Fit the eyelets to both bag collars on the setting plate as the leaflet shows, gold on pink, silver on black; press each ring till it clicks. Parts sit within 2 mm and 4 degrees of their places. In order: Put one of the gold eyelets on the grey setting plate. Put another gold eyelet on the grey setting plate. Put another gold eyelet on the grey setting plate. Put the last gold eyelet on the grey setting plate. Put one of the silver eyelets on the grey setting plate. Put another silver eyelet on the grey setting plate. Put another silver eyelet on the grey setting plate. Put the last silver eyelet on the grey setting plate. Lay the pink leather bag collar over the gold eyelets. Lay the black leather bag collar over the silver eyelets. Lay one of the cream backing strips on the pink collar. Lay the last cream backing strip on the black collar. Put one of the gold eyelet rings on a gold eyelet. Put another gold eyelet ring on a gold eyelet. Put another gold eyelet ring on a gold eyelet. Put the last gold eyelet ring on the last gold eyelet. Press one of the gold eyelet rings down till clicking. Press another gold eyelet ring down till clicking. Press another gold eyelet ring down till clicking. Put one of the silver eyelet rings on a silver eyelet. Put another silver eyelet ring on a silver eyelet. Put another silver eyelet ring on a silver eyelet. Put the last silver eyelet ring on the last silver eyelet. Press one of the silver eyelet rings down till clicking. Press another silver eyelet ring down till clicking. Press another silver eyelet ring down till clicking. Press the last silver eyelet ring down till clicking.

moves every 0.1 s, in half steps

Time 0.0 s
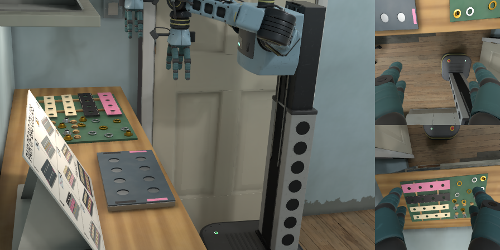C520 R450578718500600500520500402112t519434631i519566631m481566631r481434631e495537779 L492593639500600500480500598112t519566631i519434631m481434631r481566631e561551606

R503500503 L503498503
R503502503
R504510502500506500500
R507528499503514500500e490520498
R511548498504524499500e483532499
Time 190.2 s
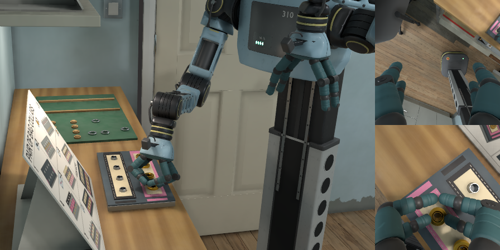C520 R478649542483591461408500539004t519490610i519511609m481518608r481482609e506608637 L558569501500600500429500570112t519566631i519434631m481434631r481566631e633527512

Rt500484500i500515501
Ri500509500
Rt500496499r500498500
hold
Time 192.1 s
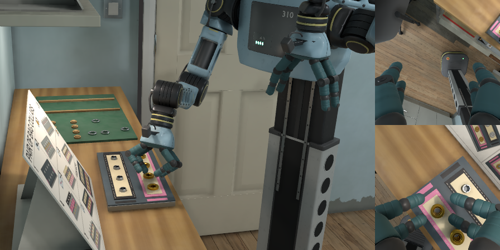C520 R478641542483591461408500539034t519475609i519525610m481524609r481476609e504607637 L558569501500600500429500570112t519566631i519434631m481434631r481566631e633527512

Rm500496503r500504503
hold
hold
Rm500496503r500504503
Rm500496502r500504502
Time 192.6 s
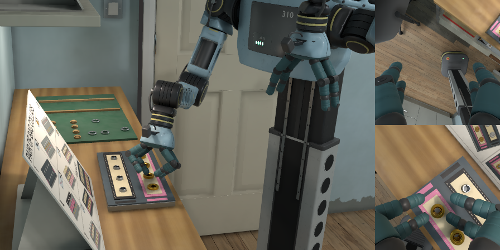C520 R478641542483591461408500539034t519475609i519525610m481520612r481479613e504607637 L558569501500600500429500570112t519566631i519434631m481434631r481566631e633527512

Rm500496502r500504502
Rm500496502r500504502
Rm500496502r500504502
Rm500496502r500504502
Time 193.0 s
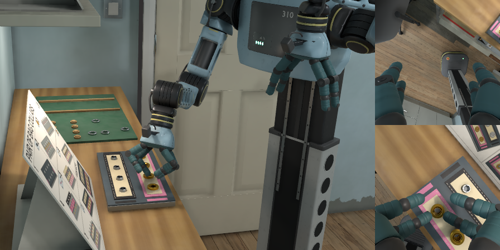C520 R478641542483591461408500539034t519475609i519525610m481516615r481484615e504607637 L558569501500600500429500570112t519566631i519434631m481434631r481566631e633527512

Rm500496502r500504502
Rm500496502r500504502
Rm500496502r500504502
Rm500496502r500504502
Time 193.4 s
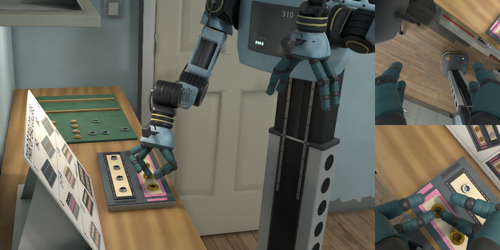C520 R478641542483591461408500539034t519475609i519525610m481511617r481488617e504607637 L558569501500600500429500570112t519566631i519434631m481434631r481566631e633527512

Rm500495502r500505502
Rt500498503i500501502m500499503r500501503
Rt500490513i500510512m500513510r500487510
Rt500476520i500525520m500536515r500464515
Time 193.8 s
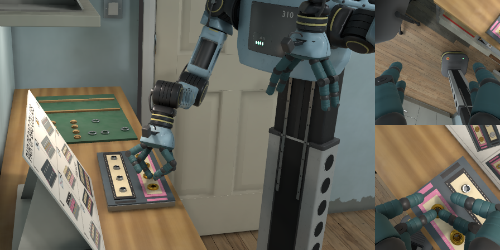C520 R478641542483591461408500539039t519472613i519527613m481510622r481489622e504607637 L558569501500600500429500570112t519566631i519434631m481434631r481566631e633527512

Rt500468518i500535519m500547511r500454511
Rt500470510i500531511m500543504r500457504
Ri500517504m500531498r500470498
Rt500492500i500509500r500483497
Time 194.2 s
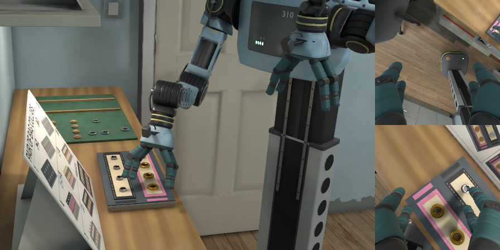C520 R478641542483591461408500539110t519436632i519562631m481558633r481442633e504607637 L558569501500600500429500570112t519566631i519434631m481434631r481566631e633527512

Rm500508498
hold
Rt500511500i500489500m500489500r500511500
Rt500512500m500488500
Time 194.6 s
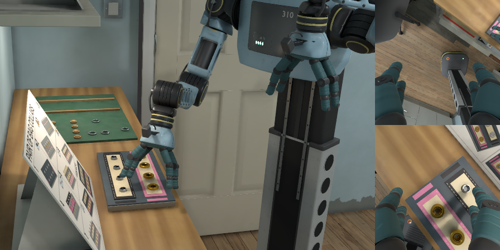C520 R478641542483591461408500539111t519437632i519564631m481564631r481436631e504607637 L558569501500600500429500570112t519566631i519434631m481434631r481566631e633527512

R501498504t500511500i500489500m500489500r500511500
Rt500510499i500490499m500490499r500510499
Rt500510499i500490499m500490499r500510499
Rt500511500i500489500m500489500r500510500
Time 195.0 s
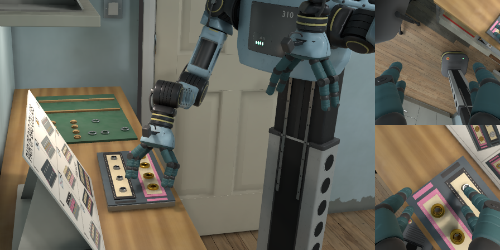C520 R478641542483591461408500539081t519452631i519549631m481549631r481451631e504607637 L558569501500600500429500570112t519566631i519434631m481434631r481566631e633527512

Rt500512500i500488500m500488500r500511500
Rt500512500i500488500m500488500r500512500
Rt500512500i500488500m500488500r500511500
Rt500512500i500488500m500488500r500512500
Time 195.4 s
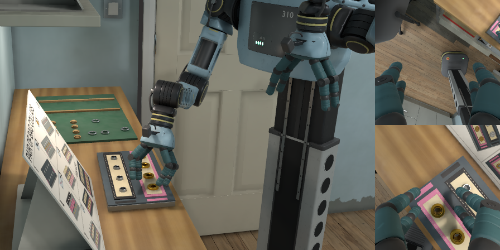C520 R478641542483591461408500539054t519466631i519536631m481536631r481463631e504607637 L558569501500600500429500570112t519566631i519434631m481434631r481566631e633527512

Rt500512500i500488500m500488500r500512500
Rt500512500i500488500m500488500r500512500
Rt500512500i500487500m500488500r500513500
Rt500505500i500488500m500488500r500513500
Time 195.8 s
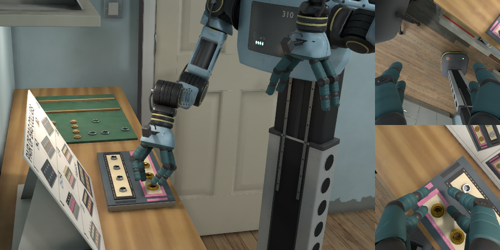C520 R478641542483591461408500539025t519481631i519523631m481523631r481477631e504607637 L558569501500600500429500570112t519566631i519434631m481434631r481566631e633527512

Rt500505500i500494500m500494500r500506500
Rt500501500r500503500
Rt500507498i500492497m500492497r500508497
Rt500501499i500498499m500498499r500502499
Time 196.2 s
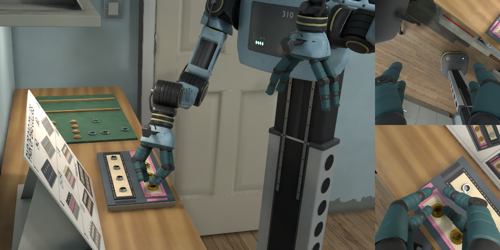C520 R478641542483591461408500539014t519485631i519515631m481516631r481484631e504607637 L558569501500600500429500570112t519566631i519434631m481434631r481566631e633527512

Rt500501500i500499500m500499500r500501500
Rt500498501
Rm500501501
hold
R501498504
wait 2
R501498504
hold
R500498506
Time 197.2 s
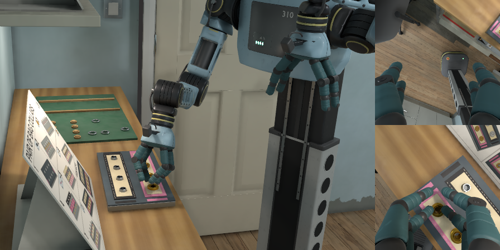C520 R478641543483591461408500539012t519486631i519514631m481515631r481485631e504607637 L558569501500600500429500570112t519566631i519434631m481434631r481566631e633527512

hold
hold
R501498504
hold
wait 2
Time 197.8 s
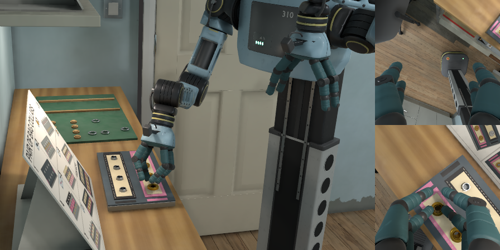C520 R479640543483591461408500539012t519486631i519514631m481515631r481485631e504607638 L558569501500600500429500570112t519566631i519434631m481434631r481566631e633527512

R501498504
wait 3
R501498504
hold
R500498506
hold
hold
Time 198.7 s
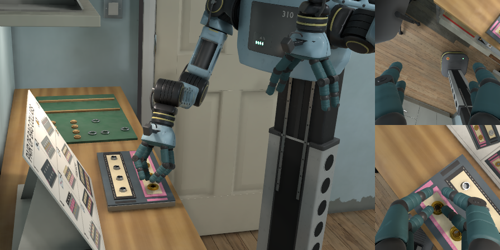C520 R479640544483591461408500539012t519486631i519514631m481515631r481485631e504607638 L558569501500600500429500570112t519566631i519434631m481434631r481566631e633527512

R501498504
hold
R501498504
hold
R501498504
hold
hold
R501500504
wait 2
